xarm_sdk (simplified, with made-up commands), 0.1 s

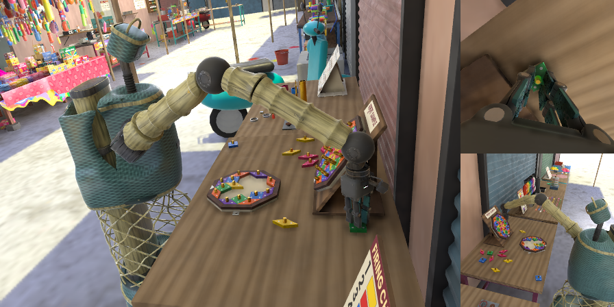R 857 -625 38, -1 1 -100, -83 -56 0, 18. Base. Camera 621 -1534 707, -11 91 -41, 99 5 -15
arm.set_servo_cartesian([857.3, -625.3, 37.7, 179.9, 0.5, -55.8])
arm.set_gripper_position(138)
base.move(0.0, 0.0, 0.0)

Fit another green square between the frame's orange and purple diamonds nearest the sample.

arm.set_servo_cartesian([857.0, -625.1, 34.9, 180.0, 0.4, -55.8])
base.move(0.1, 0.0, 0.0)
